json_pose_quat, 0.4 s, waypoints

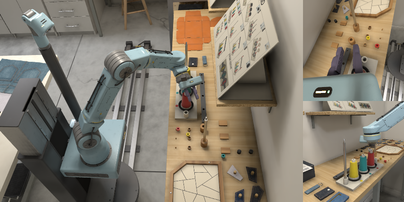R 547 149 151, 36 -80 -48, -91 -41 -1, 24. Base. Camera 538 -698 1169, -13 63 -77, 99 9 -10
{"arm": {"position": [0.547, 0.149, 0.151], "rotation": [0.275, 0.721, -0.469, 0.430], "gripper": 0.024}, "base": [0.000, 0.000, 0.000]}

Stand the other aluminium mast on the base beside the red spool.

{"arm": {"position": [0.599, 0.001, 0.143], "rotation": [0.312, 0.680, -0.517, 0.416]}}
